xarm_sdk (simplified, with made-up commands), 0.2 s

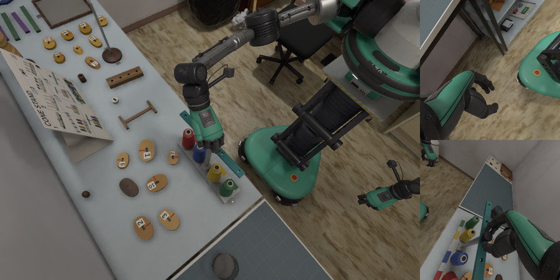R 616 -155 1057, 0 0 -100, 18 98 0, 24, tips 15 27 124, 24 65 126, 6 67 125, -10 40 66, -21 39 59. L 118 364 716, -33 7 -94, -91 24 33, 30, tips 15 -24 124, 24 -69 125, 7 -69 126, -10 -40 66, -22 -39 59. Base. Camera 835 40 1698, -31 -28 -91, -78 62 7
right.set_servo_cartesian([615.8, -154.6, 1056.5, 179.9, -0.3, 169.6])
right.set_gripper_position(212)
right.move_thumb(14.8, 27.3, 124.2)
right.move_index(24.0, 65.5, 125.7)
right.move_middle(6.2, 67.2, 124.9)
right.move_ring(-9.8, 39.9, 66.0)
right.move_little(-21.5, 39.3, 59.3)
left.set_servo_cartesian([118.2, 364.3, 716.1, 160.5, -0.7, -104.8])
left.set_gripper_position(269)
left.move_thumb(15.0, -23.9, 124.4)
left.move_index(23.9, -69.3, 125.4)
left.move_middle(6.6, -69.3, 125.5)
left.move_ring(-9.8, -40.5, 66.2)
left.move_little(-21.7, -39.3, 59.2)
base.move(0.0, 0.0, 0.0)

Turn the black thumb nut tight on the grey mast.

right.set_servo_cartesian([616.0, -154.8, 1056.2, 180.1, -0.5, 159.2])
right.set_gripper_position(61)
right.move_thumb(15.3, 31.6, 123.8)
right.move_index(23.5, 62.2, 124.6)
right.move_middle(6.2, 64.8, 124.9)
right.move_ring(-9.8, 40.2, 65.5)
right.move_little(-20.9, 38.8, 59.5)
left.set_servo_cartesian([118.1, 364.2, 716.3, 160.5, -0.6, -104.8])
left.set_gripper_position(273)
left.move_thumb(14.8, -24.0, 124.4)
left.move_middle(6.6, -69.4, 125.5)
left.move_ring(-9.8, -40.5, 65.9)
left.move_little(-21.5, -39.3, 59.3)
base.move(0.0, -0.2, 0.0)
